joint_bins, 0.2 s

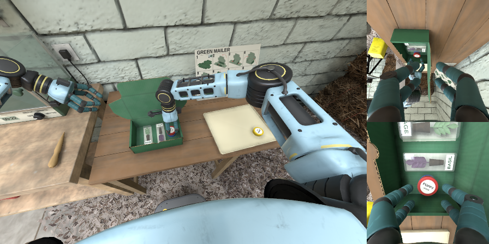R joints 90 17 -107 85 91 -73 67, 481 -27 76, 1 0 -100, 100 2 1, 54, tips 18 -35 130, 19 35 131, -19 35 131, -19 -35 131. L joints 74 55 -65 69 121 -87 -166, 554 261 231, 2 -71 -70, 100 2 0, 30, tips 18 23 131, 19 -23 131, -19 -23 131, -19 23 131. Torso joints 702. Base. Head -12 54. Camera 126 -13 592, 57 -12 -81, -21 -98 0

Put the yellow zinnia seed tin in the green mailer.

137 150 128 148 131 124 125 126 128 128 128 128 129 128 128 128 128 128 128 128 129 128 126 128 129 129 128 68 128 128 128 128 128 128 128 128 128 128 128 128 128 128 128 128 128 128
